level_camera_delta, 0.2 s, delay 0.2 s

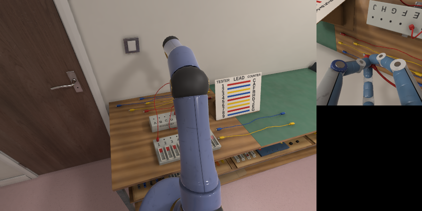R 146 465 662, 36 91 19, -93 34 10, 2, tips 0 -5 142, 10 2 145, -13 4 145. Base. Head -15 44. Camera 1509, 0 69 72, 100 0 0

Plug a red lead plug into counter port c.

R447496450509514542514t500510494i468490475m532490477 B500500500
